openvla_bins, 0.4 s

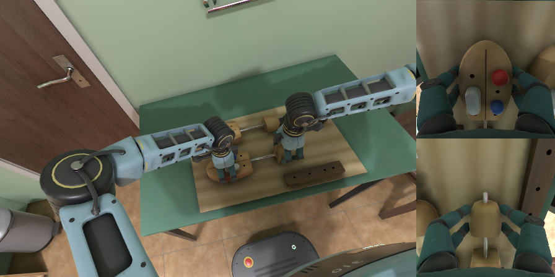R 264 42 672, 16 51 85, 20 82 -53, 44, tips 19 -30 130, 19 30 131, -19 33 131, -19 -35 131. L 58 100 685, 15 51 85, -19 -82 53, 79, tips 19 47 131, 19 -48 132, -19 -50 131, -19 51 131. Base. Camera 677, -15 -51 -85

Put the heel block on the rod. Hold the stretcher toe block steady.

126 121 116 128 128 128 153 128 119 128 128 137 128 128 137 128 128 121 128 128 128 128 128 128 128 145 128 128 128 128 128 128 128 128 128 128 128 128 128 128 128
